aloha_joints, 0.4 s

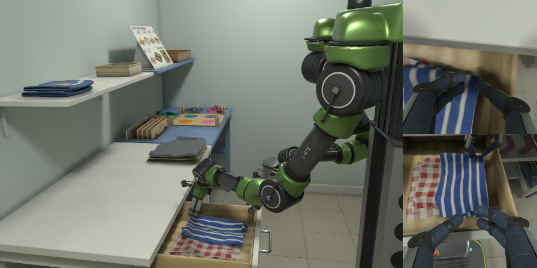R joints -24 -44 137 26 -51 90, 320 -125 820, 61 -8 -79, -2 -100 9, 20, tips 0 -19 145, 12 18 146, -12 18 146. L joints -39 24 67 26 -56 114, 556 -184 745, 29 0 -96, -1 -100 0, 15, tips 0 17 145, 12 -15 146, -12 -15 146. Torso joints 578. Base. Camera 267 1079 1451, 19 -94 -28, -98 -19 -3
[-0.681, 0.414, 1.171, 0.458, -0.970, 1.992, 0.12, 0.000, 0.017, 0.145, 0.012, -0.015, 0.146, -0.012, -0.015, 0.146, -0.410, -0.763, 2.386, 0.454, -0.886, 1.577, 0.16, 0.000, -0.019, 0.145, 0.012, 0.018, 0.146, -0.012, 0.018, 0.146, 0.578, 0.000, 0.000, 0.000]

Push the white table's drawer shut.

[-0.677, 0.393, 1.248, 0.444, -1.022, 2.017, 0.19, 0.000, 0.022, 0.146, 0.012, -0.019, 0.147, -0.012, -0.020, 0.147, -0.410, -0.763, 2.386, 0.454, -0.886, 1.577, 0.16, 0.000, -0.019, 0.145, 0.012, 0.018, 0.146, -0.012, 0.018, 0.146, 0.578, 0.000, 0.000, 0.000]
